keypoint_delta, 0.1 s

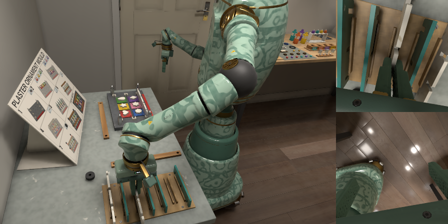R 39 688 1489, 0 100 0, 13 0 99, 110. L -45 631 473, 1 100 0, -95 1 -31, 5. Base. Camera 679, 5 58 82, 100 -8 0

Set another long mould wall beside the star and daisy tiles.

R500500500 L497468523504500500495500497 B500500500
